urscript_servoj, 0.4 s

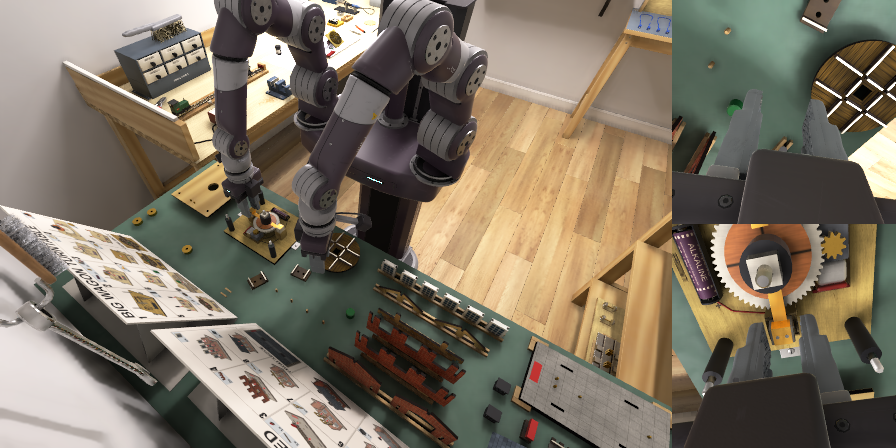R joints 3 14 36 113 2 16 -95, 355 -203 818, 0 1 -100, 100 1 0, 26. L joints -15 15 28 99 0 38 -51, 416 91 891, -1 0 -100, -92 -39 0, 34. Torso joints 640. Base. Camera 731 349 1508, -52 -36 -77, -58 82 1
servoj([0.0515, 0.2482, 0.6320, 1.9735, 0.0263, 0.2851, -1.6593]) # right
rq_move(185) # right
servoj([-0.2698, 0.2674, 0.4859, 1.7291, -0.0016, 0.6636, -0.8960]) # left
rq_move(163) # left
set_torso([0.640])
set_base([0.000, 0.000, 0.0000])

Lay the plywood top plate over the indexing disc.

servoj([0.2400, 0.2610, 0.5558, 1.8966, 0.0185, 0.4279, -1.8394]) # right
servoj([-0.2697, 0.2689, 0.4857, 1.7277, -0.0015, 0.6641, -0.8961]) # left
set_base([0.000, 0.000, 0.0002])
